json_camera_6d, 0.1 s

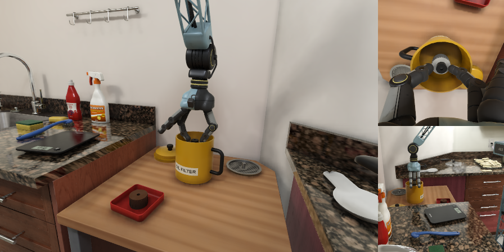R 23 40 693, -6 96 27, -94 -14 31, 34, tips 0 -30 176, 30 124 157, 0 28 178, -30 125 157. Camera 368, 3 -97 -25
{"arm": {"position": [0.023, 0.040, 0.693], "rotation": [-0.334, 0.230, -0.914, -0.941, -0.145, 0.307], "gripper": 0.034, "thumb": [0.000, -0.030, 0.176], "index": [0.030, 0.124, 0.157], "middle": [0.000, 0.028, 0.178], "ring": [-0.030, 0.125, 0.157]}}

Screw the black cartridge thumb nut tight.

{"arm": {"position": [0.023, 0.040, 0.693], "rotation": [0.070, 0.247, -0.966, -0.995, -0.051, -0.085], "gripper": 0.034, "thumb": [0.000, -0.029, 0.176], "index": [0.030, 0.125, 0.157], "middle": [0.000, 0.028, 0.178], "ring": [-0.030, 0.125, 0.157]}}
